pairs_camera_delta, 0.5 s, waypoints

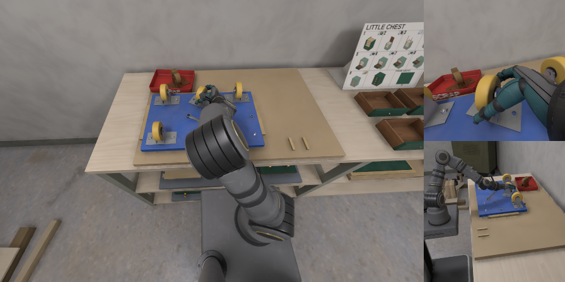R -44 -211 716, -71 -7 70, 46 -80 38, 81, tips 13 -11 103, 17 90 104, 4 89 106. Base. Camera 591, 0 -54 -84

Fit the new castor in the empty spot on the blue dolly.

position x=-2 y=+2 z=+0 rotation rx=-2.9 ry=+32.6 rz=-9.5 thumb thumb_x=+0 thumb_y=+0 thumb_z=+0 index index_x=+0 index_y=+0 index_z=+0 middle middle_x=+0 middle_y=+0 middle_z=+0 | base forward=+0 left=+0 turn_left=+0.0
